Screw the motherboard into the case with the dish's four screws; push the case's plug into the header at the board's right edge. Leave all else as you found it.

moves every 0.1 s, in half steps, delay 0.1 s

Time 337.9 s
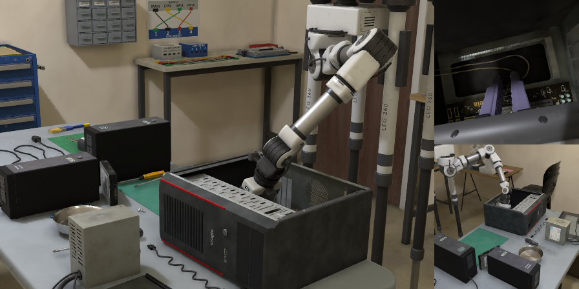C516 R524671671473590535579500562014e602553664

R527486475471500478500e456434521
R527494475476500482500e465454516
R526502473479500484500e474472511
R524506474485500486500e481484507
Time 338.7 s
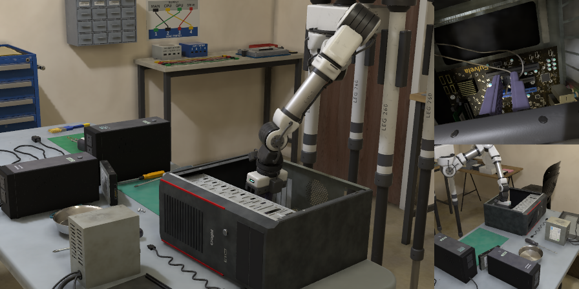C516 R533670663492599510579500561014e591538668

hold
hold
R502510496499500498500
R502516496e495512496
R502514496497500499500e500512496
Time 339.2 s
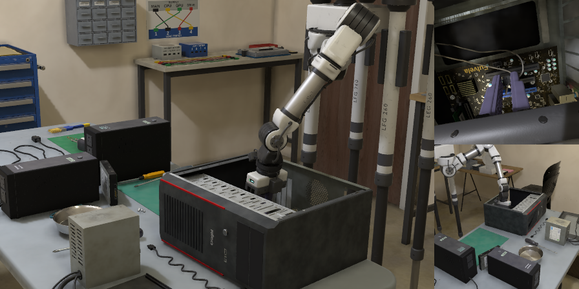C516 R533670662492599509579500561014e590538668

hold
R500500500
hold
hold
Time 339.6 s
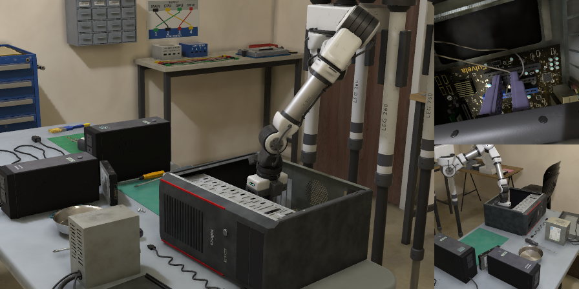C516 R533672662493599508579501561014e590540668

hold
R500500500502500499496
R499500503502500499509e510508497
Re514508496
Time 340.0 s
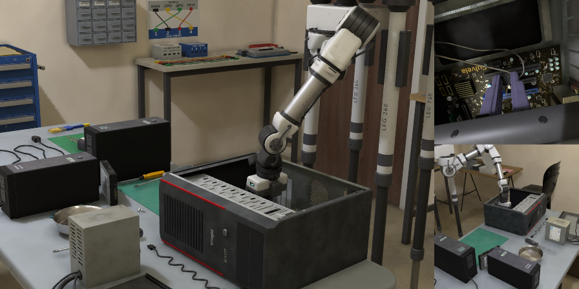C516 R533672662493599509579500561014e590540668

R499500503e514510496
Re514510496
R498498504e514510496
R496496505500500500500e514510496
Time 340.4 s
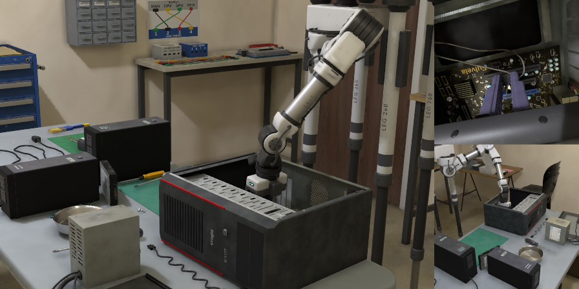C516 R533672662493599509579500561014e593542667

R495496507e512510497
R497498506500500500509e514510496
R495498507e514512496
R496498505e514510496
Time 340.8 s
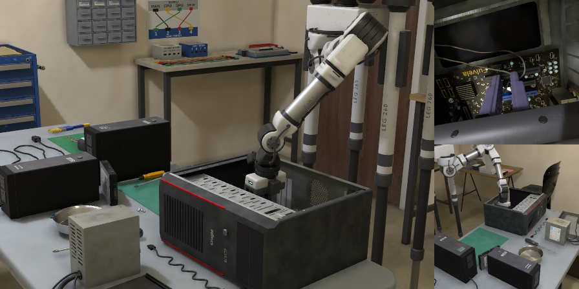C516 R532671664493599508579500561014e596544666

R494498506e510512497
Re506506499
hold
hold
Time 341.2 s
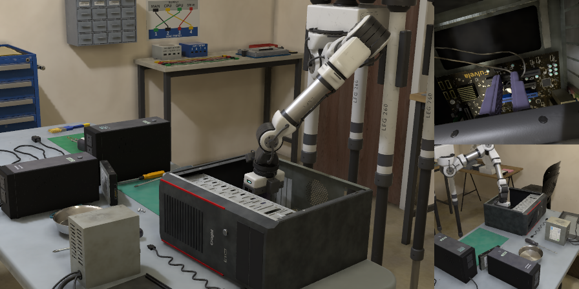C516 R531671664493599509579500561014e597545666

hold
R498494501504500502506e520508498
R495486503508500507500e536518498
R487488505512500509500e541532495
R479494508513500511500e535540493
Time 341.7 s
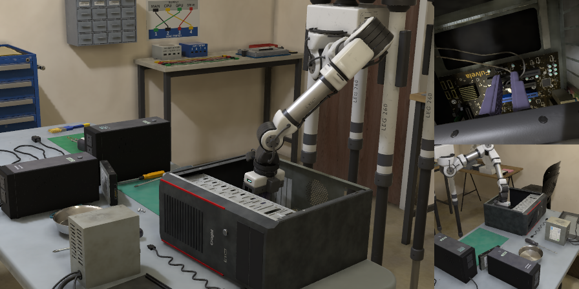C516 R531669665491599512579500561014e602549665

R477504509509500508500e523542491
R482510508506500506500e512536493
Re507522496
R498504501
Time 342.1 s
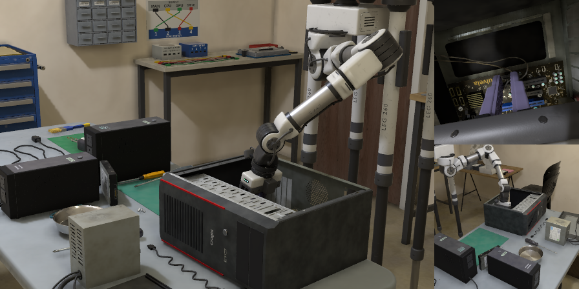C516 R526670666486597518579500561013e606556664

hold
hold
R498498501505500504500
R497496502508500507500
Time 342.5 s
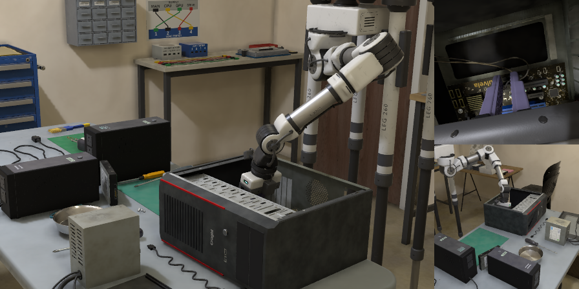C516 R527670666485597518579500561013e606556664

R497496502512500509500
R495498503512500509500
hold
hold
